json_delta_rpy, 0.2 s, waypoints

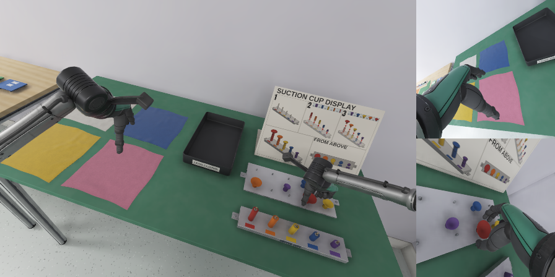R 560 -426 33, -13 -7 -99, 55 -83 -1, 57, tips 15 11 125, 24 83 125, 6 83 126, -10 40 66, -22 39 60. L 623 192 228, 0 0 -100, -100 -1 0, 96, tips 15 12 123, 21 -106 124, 4 -106 125, -13 -107 122, -28 -104 102. Base. Camera 191 21 619, 74 -11 -67, -4 -99 11

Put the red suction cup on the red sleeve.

{"right": {"position": {"x": -0.2, "y": 0.1, "z": 3.6}, "rotation": {"roll": -1.4, "pitch": 1.9, "yaw": 0.0}, "thumb": {"thumb_x": -0.1, "thumb_y": -0.7, "thumb_z": -0.1}, "index": {"index_x": 0.0, "index_y": -0.1, "index_z": 0.0}, "middle": {"middle_x": 0.0, "middle_y": -0.1, "middle_z": 0.0}, "ring": {"ring_x": 0.0, "ring_y": 0.0, "ring_z": 0.2}, "little": {"little_x": 0.2, "little_y": 0.0, "little_z": 0.0}}, "left": {"position": {"x": 0.0, "y": -0.2, "z": 0.0}}}
